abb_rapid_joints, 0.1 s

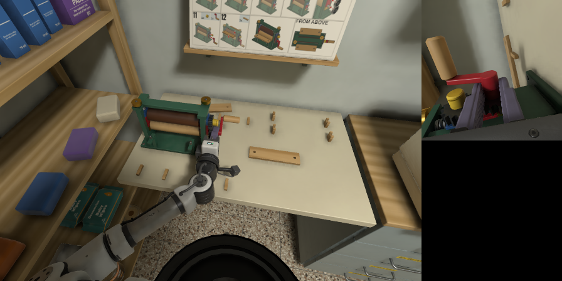R joints -99 63 121 136 -148 44 6, 720 84 77, 100 0 -10, -10 0 -100, 21. Torso joints 678. Base. Head 10 50. Camera 246 14 605, 64 12 -76, 18 -98 0
MoveAbsJ [-99.5,63.1,120.7,135.7,-148.3,43.9,6.0], vmax, fine, tool0;
g_MoveTo 20.8;
Set_torso [677.6];
Set_base [0.0,0.0,0.0];
Set_head [10.5,49.8];

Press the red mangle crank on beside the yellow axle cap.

MoveAbsJ [-99.5,63.2,120.6,135.6,-148.4,43.7,6.0], vmax, fine, tool0;
g_MoveTo 35.8;
Set_head [10.4,49.7];
